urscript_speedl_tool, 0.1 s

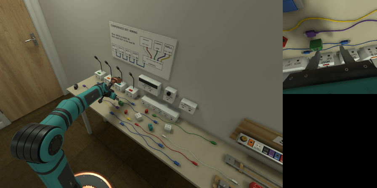R -192 806 871, 30 82 49, -85 0 52, 63. Base. Camera 880, 3 65 76, 100 -5 0

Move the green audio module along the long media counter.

speedl(in_tool([-0.006, -0.057, 0.007, 0.04, -0.01, 0.05]), a=5)
rq_move(109)
set_base([0.000, 0.000, 0.00])
